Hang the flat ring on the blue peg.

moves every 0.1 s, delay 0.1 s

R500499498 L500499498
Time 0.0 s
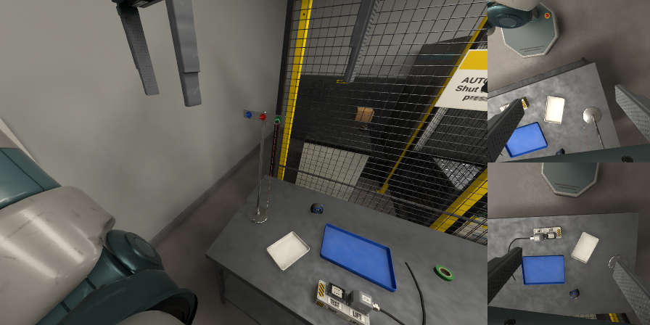C533 R553505306500600500425500566128e578460227 L467512323500600500425500566128e392475298

L503500501501500500500
L506501505502499499500e502502510
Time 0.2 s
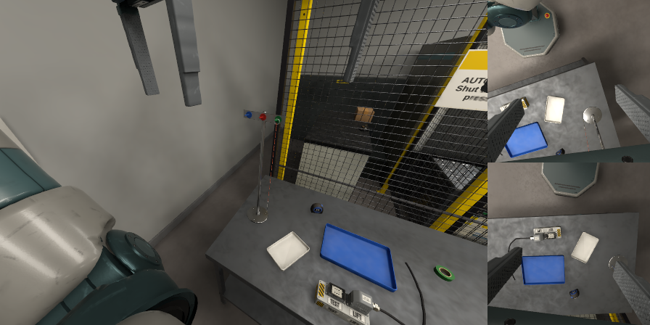C533 R553505307500600500425500566128e578460227 L467512323500600500425500566128e392475298

L513502514503498498500e505504520
L521504525504498497500e510503524
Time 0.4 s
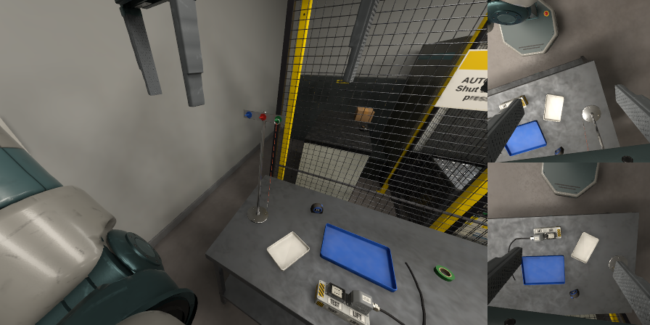C533 R553505307500600500425500566128e578460228 L469513325501600501424500565128e393475299

L529506536505498496500e517498523
L535508543506497496495e521496525
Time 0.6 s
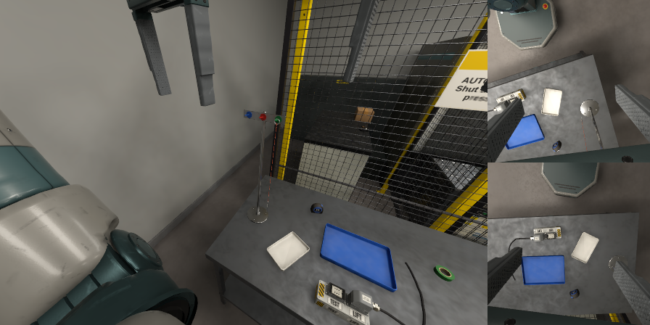C533 R553505307500600500425500566128e578460228 L474514332503600504423500564128e396475305

L538509546507497495500e524496528
L539509547507497495485e525502536
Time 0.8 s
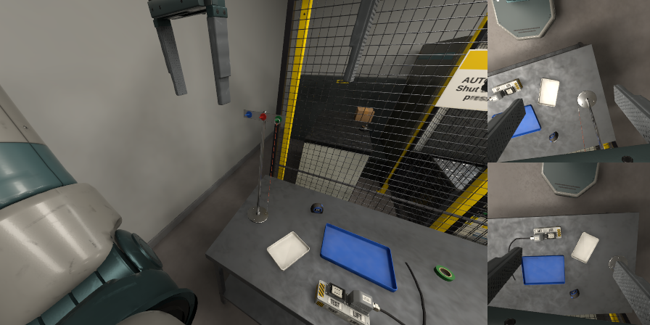C533 R553505307500600500425500566128e578460228 L479515339505600507422499563123e399474307

L539509548507497495500e525505537
L539510548507497495487e527505535
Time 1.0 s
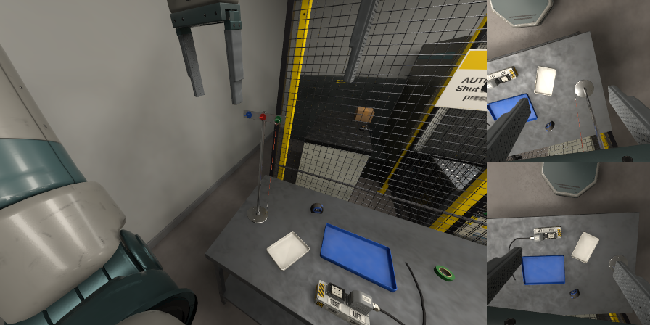C533 R553505306500600500425500566128e577459227 L486517348507599511421499561110e403474313

L539511548507497495500e528503531
L539511548507497495487e528507534
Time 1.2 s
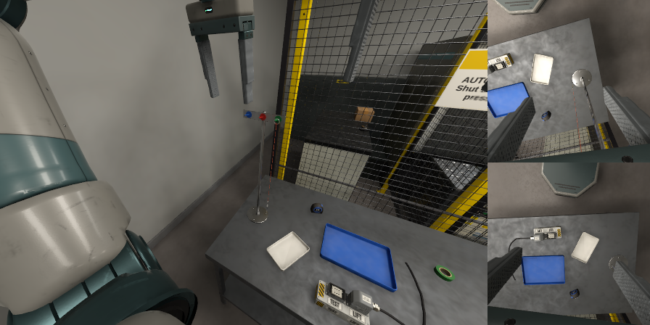C533 R553505306500600500425500566128e577459227 L493519357510598515420499560096e408475319

L539511547507497495500e528509534
L538512548507497495487e529508529
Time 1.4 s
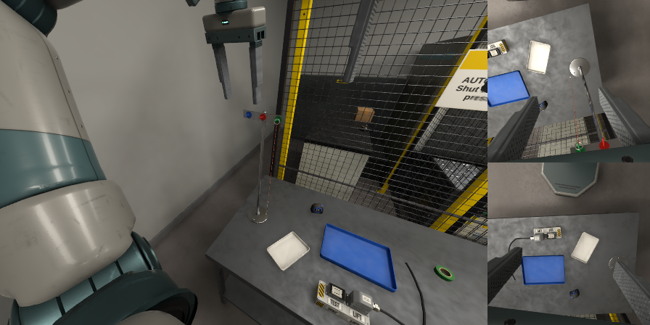C533 R553505306500600500425500566128e577459227 L502522368512597520418499558083e416477328

L538514548507497495500e530507525
L538515548507498495487e530512529
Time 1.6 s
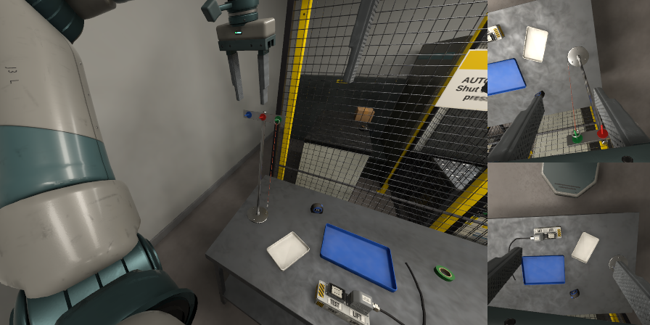C533 R553505306500600500425500566128e577459227 L509525377514596523417499556070e421478332

L537516547507498495500e530513529
L536518547507497495493e530512525
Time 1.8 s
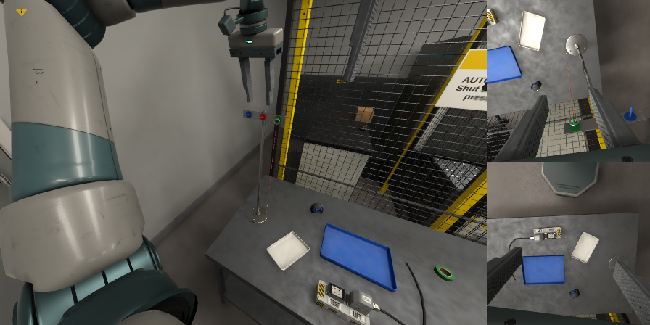C533 R553505306500600500425500566128e577459227 L516528386517595527416499555057e427480338

L534520544507497495500
L531521540507497495500
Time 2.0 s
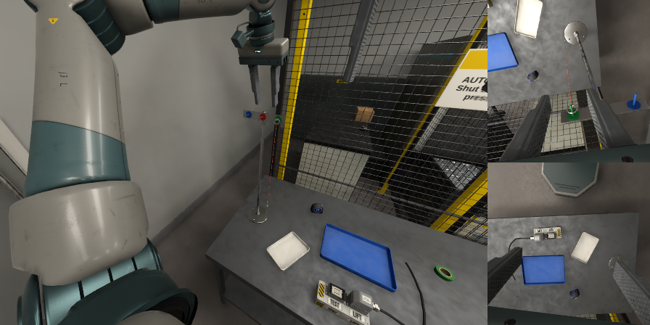C533 R553505306500600500425500566128e577459227 L521531392518594530416499553050e429481340

L526521533507497495500
L520520526507497495500
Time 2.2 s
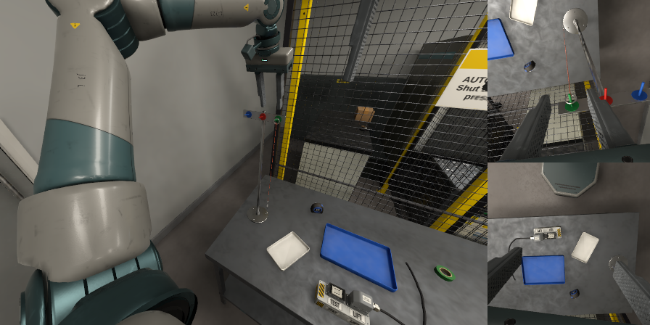C533 R553505306500600500425500566128e577459227 L528536401520592535414500551050e436483344

L513516518506498496500
L508511510505499497500
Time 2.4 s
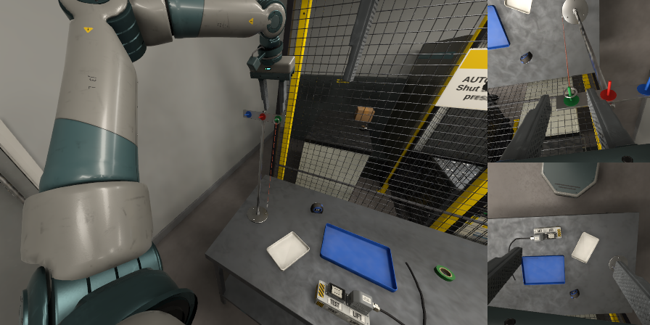C533 R553505306500600500425500566128e577459227 L530539405522590537414500550050e437483345

L504506504503499498500
hold
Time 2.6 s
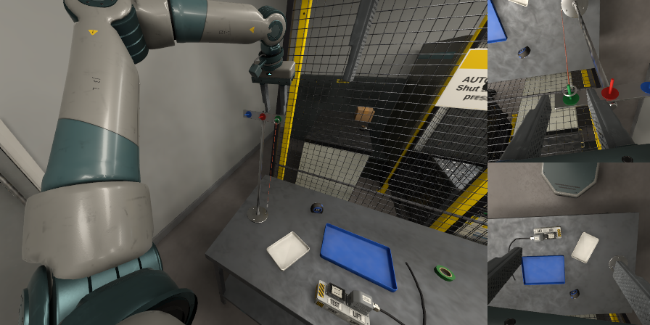C533 R553505306500600500425500566128e577459227 L531541407523589540413500550050e437484345

hold
L500499498
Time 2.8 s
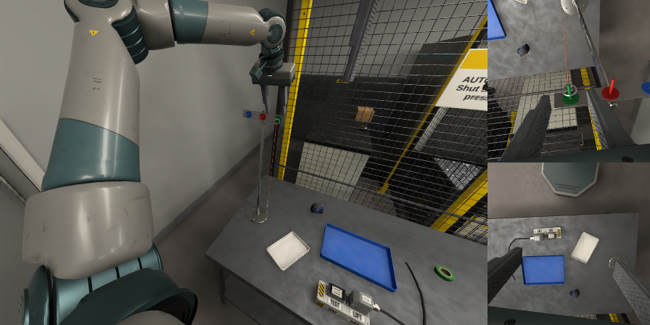C533 R553505306500600500425500566128e577459227 L532541407523588541413500549050e438484346

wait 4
L500497496
hold
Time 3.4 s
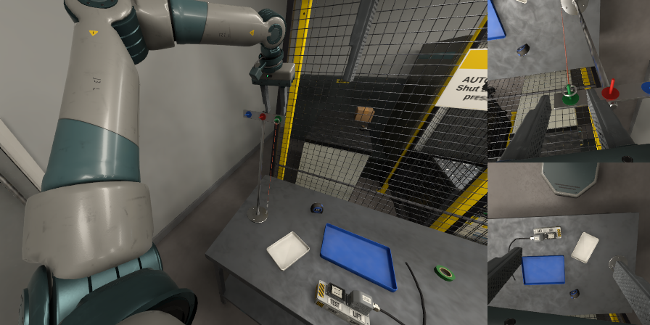C533 R553505306500600500425500566128e577459227 L531541407523588541413500549050e437484346

hold
hold
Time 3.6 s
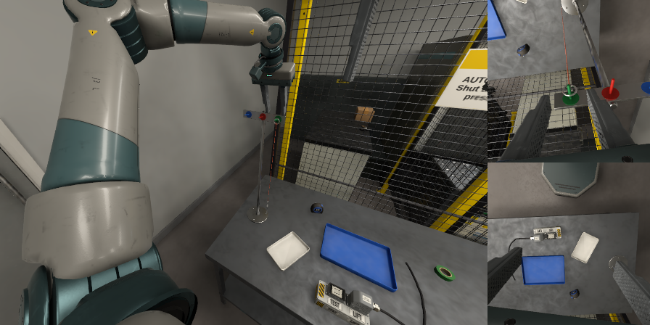C533 R553505306500600500425500566128e577459227 L531541407523588541413500549050e437484346

hold
L501505501
L502511504
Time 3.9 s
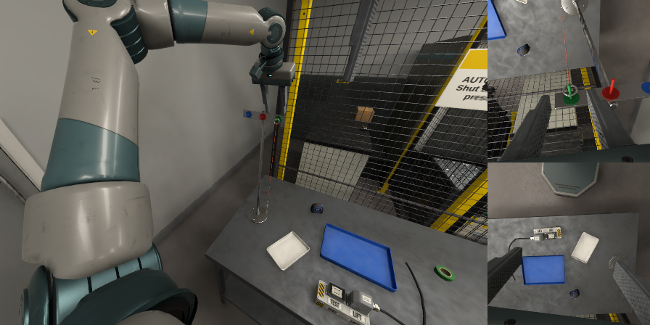C533 R553505306500600500425500566128e577459227 L531541407523588541413500549050e437484346

L504518507501501500500
L506522509
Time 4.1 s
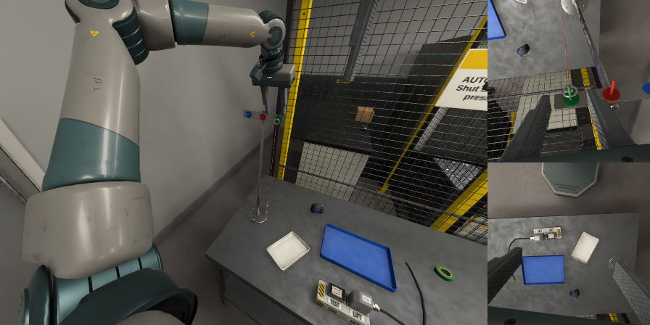C533 R553505306500600500425500566128e577459227 L532543408523588541413500549050e438485346

L506523509
L505521508500500500491
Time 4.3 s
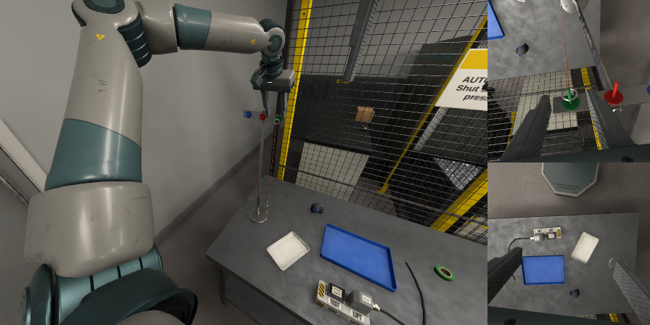C533 R553505306500600500425500566128e577459227 L533548410523588541413500550050e439487348

L504515505
L503509503
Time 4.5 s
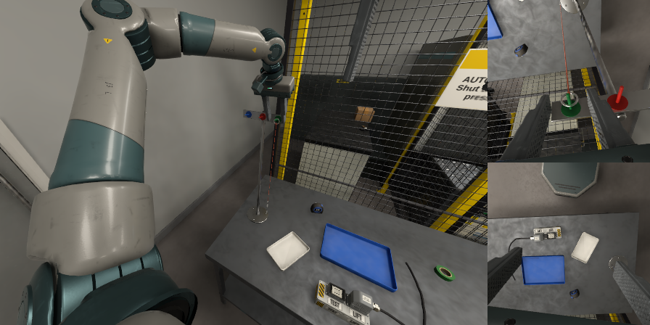C533 R553505306500600500425500566128e577459227 L534551411523588541413500550049e440488349

hold
hold
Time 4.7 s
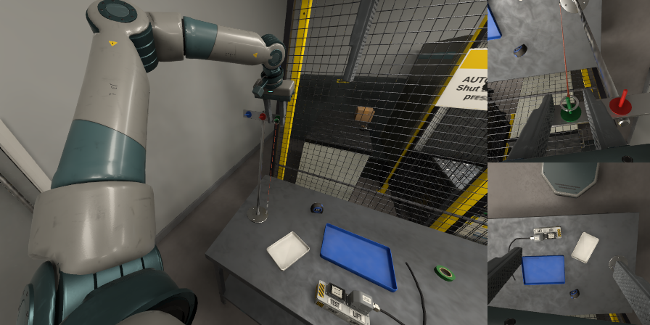C533 R553505306500600500425500566128e577459227 L534554412523588541413500550041e441489350

hold
L500499498500500500477
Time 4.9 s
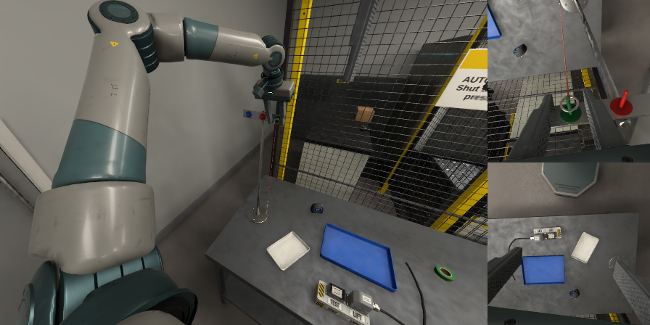C533 R553505306500600500425500566128e577459227 L534554413523588541413500550041e441489350

hold
hold
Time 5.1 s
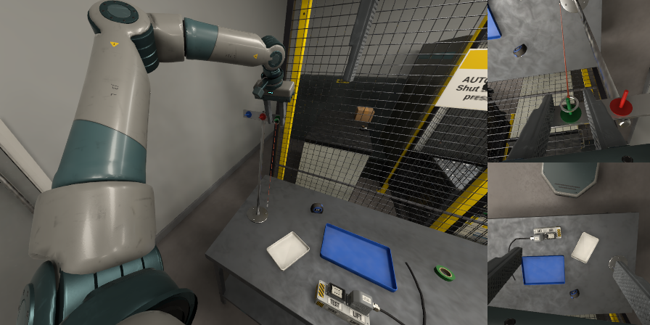C533 R553505306500600500425500566128e577459227 L534554413523588541413500550028e441489350

hold
hold
hold
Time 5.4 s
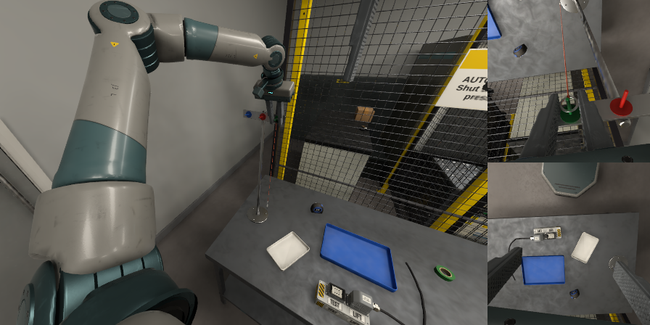C533 R553505306500600500425500566128e577459227 L534554413523588541413500550025e441489350

L499496495500500500490
L497494492
L496493490
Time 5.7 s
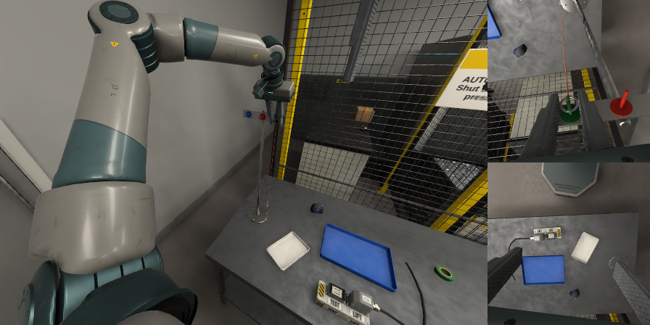C533 R553505306500600500425500566128e577459227 L534554412523588541413500550025e441489350

L495493490
L495494491
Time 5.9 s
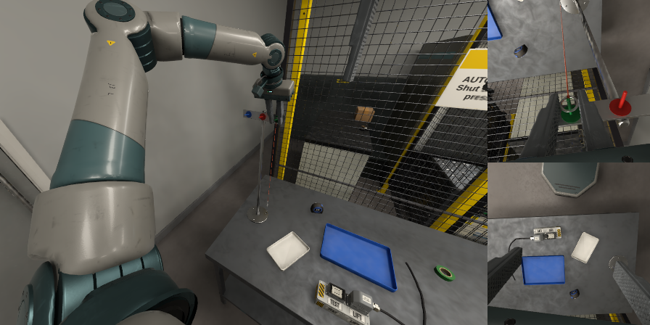C533 R553505306500600500425500566128e577459227 L534553411523588541413500550025e439488349

L496496491
L496497491
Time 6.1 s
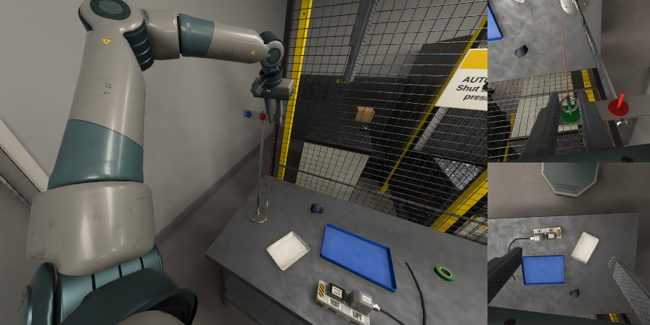C533 R553505306500600500425500566128e577459227 L532552410523588541413500550025e438487348

L497497491
L496497490
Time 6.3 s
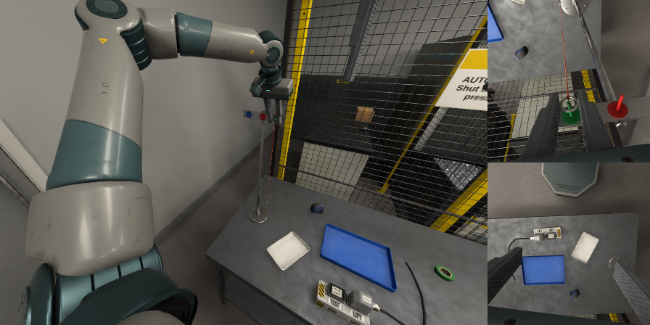C533 R553505306500600500425500566128e577459227 L532552408523588541413500550025e437487348

L495497490e495502501
L491497492
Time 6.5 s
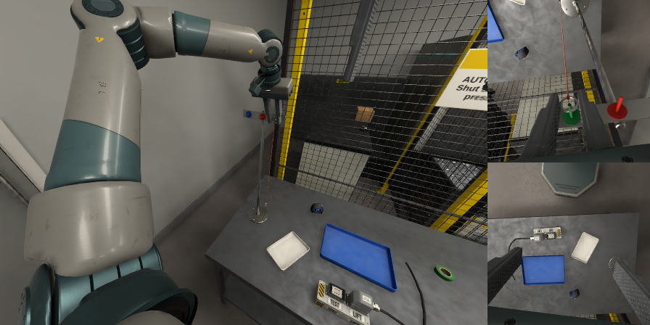C533 R553505306500600500425500566128e577459227 L531551407523588541413500550025e436487347

L487497496
L481498500
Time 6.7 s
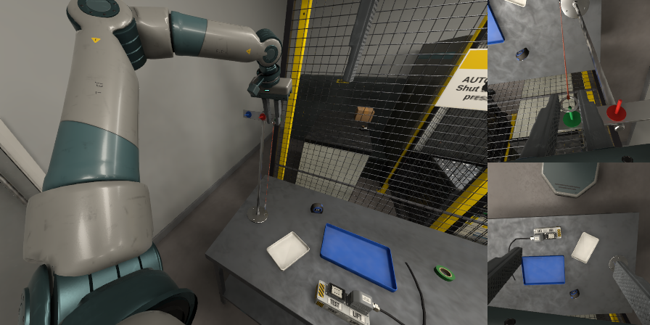C533 R553505306500600500425500566128e577459227 L530551406523588541413500550025e434487348

L477498504
L475498508
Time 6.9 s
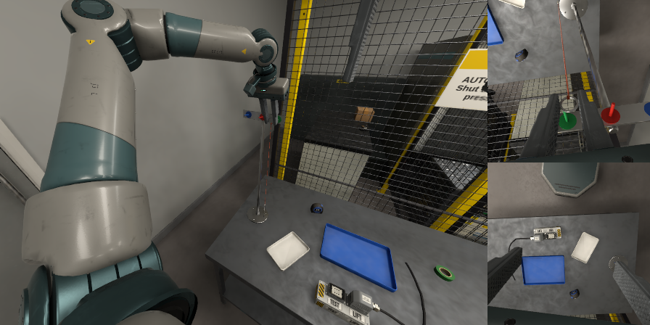C533 R553505306500600500425500566128e577459227 L527551406523588541413500550025e431488347

L475498510
L476498511
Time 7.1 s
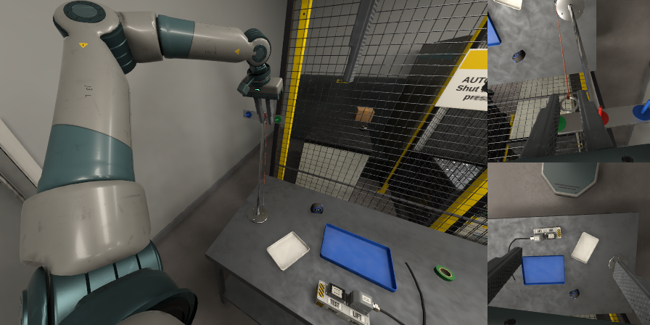C533 R553505306500600500425500566128e577459227 L521551408524588541413500550025e426491347

L477498511
L477499511
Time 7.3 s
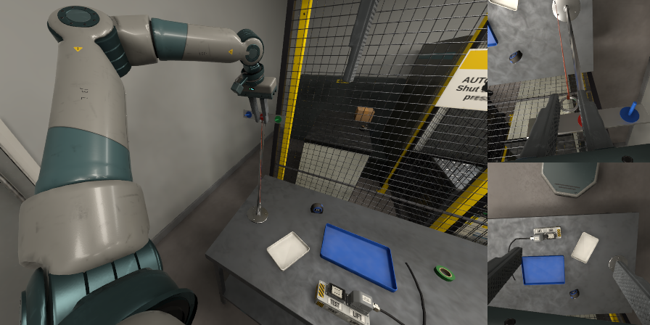C533 R553505306500600500425500566128e577459227 L517551411524588541413500550025e423492347

L477499511
L476499512
